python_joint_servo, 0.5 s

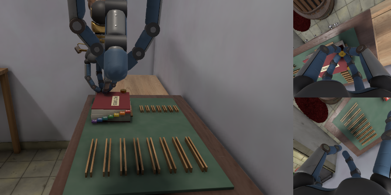R joints 59 105 -100 116 99 -74 54, 610 -290 1158, 0 0 -100, 100 0 0, 9, tips 0 -14 179, 146 0 157, 0 14 179, -146 0 158. L joints 47 90 -118 119 76 -66 4, 553 196 957, 0 0 -100, -33 94 0, 19, tips 0 19 178, 19 1 178, 0 -19 178, -20 1 177. Torso joints 462. Base. Camera 613 -627 1217, 13 93 -34, 99 -12 5
right.servo_j([1.027, 1.832, -1.751, 2.026, 1.730, -1.296, 0.950])
right.gripper.move(0.009)
right.move_thumb(0.000, -0.014, 0.179)
right.move_index(0.146, 0.000, 0.157)
right.move_middle(0.000, 0.014, 0.179)
right.move_ring(-0.146, 0.000, 0.158)
left.servo_j([0.822, 1.571, -2.058, 2.071, 1.319, -1.149, 0.073])
left.gripper.move(0.019)
left.move_thumb(0.000, 0.019, 0.178)
left.move_index(0.019, 0.001, 0.178)
left.move_middle(0.000, -0.019, 0.178)
left.move_ring(-0.020, 0.001, 0.177)
torso.move(0.462)
base.move(0.000, 0.000, 0.000)

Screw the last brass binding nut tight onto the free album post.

right.servo_j([1.029, 1.835, -1.747, 2.027, 1.734, -1.298, 0.948])
right.move_ring(-0.146, 0.000, 0.157)
left.servo_j([0.775, 1.652, -2.113, 2.076, 1.362, -1.064, -0.855])
left.gripper.move(0.004)
left.move_thumb(0.000, 0.012, 0.174)
left.move_index(0.009, 0.000, 0.173)
left.move_middle(0.000, -0.010, 0.173)
left.move_ring(-0.012, 0.000, 0.173)
torso.move(0.460)
